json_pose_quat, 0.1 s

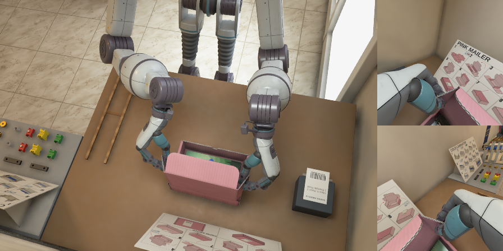R 727 53 992, 44 48 -76, 49 -84 -24, 0, tips 21 46 153, 30 63 154, 6 66 153. L 723 328 995, 46 -46 -76, -47 -85 23, 0, tips 21 -49 153, 29 -67 154, 6 -68 153. Base. Camera 1055 334 2087, -40 -19 -90, -28 96 -8
{"right": {"position": [0.727, 0.053, 0.992], "rotation": [0.196, -0.915, -0.207, -0.284], "gripper": 0.000, "thumb": [0.021, 0.046, 0.153], "index": [0.030, 0.063, 0.154], "middle": [0.006, 0.066, 0.153]}, "left": {"position": [0.723, 0.328, 0.995], "rotation": [0.186, 0.917, -0.195, 0.293], "gripper": 0.000, "thumb": [0.021, -0.049, 0.153], "index": [0.029, -0.067, 0.154], "middle": [0.006, -0.068, 0.153]}, "base": [0.000, 0.000, 0.000]}

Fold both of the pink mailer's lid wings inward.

{"right": {"position": [0.723, 0.064, 0.991], "rotation": [0.196, -0.925, -0.123, -0.303], "thumb": [0.026, 0.071, 0.143], "index": [0.029, 0.047, 0.147], "middle": [0.007, 0.058, 0.150]}, "left": {"position": [0.720, 0.316, 0.992], "rotation": [0.189, 0.926, -0.113, 0.308], "thumb": [0.025, -0.072, 0.143], "index": [0.029, -0.052, 0.148], "middle": [0.006, -0.059, 0.150]}}
